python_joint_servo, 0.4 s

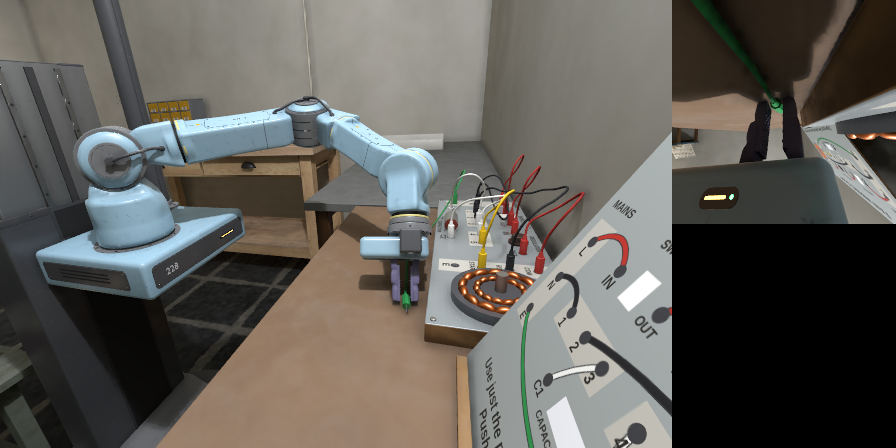R joints -43 84 -75 89 -106 -59 -115, 648 -45 15, 8 -54 -84, 99 16 0, 15. Torso joints 515. Base. Camera 693 -494 304, -31 88 -35, 95 31 -7
arm.servo_j([-0.755, 1.471, -1.303, 1.554, -1.847, -1.025, -2.015])
arm.gripper.move(0.015)
torso.move(0.515)
base.move(0.000, 0.000, 0.000)

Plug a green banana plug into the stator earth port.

arm.servo_j([-0.754, 1.472, -1.301, 1.553, -1.846, -1.025, -2.015])
arm.gripper.move(0.000)
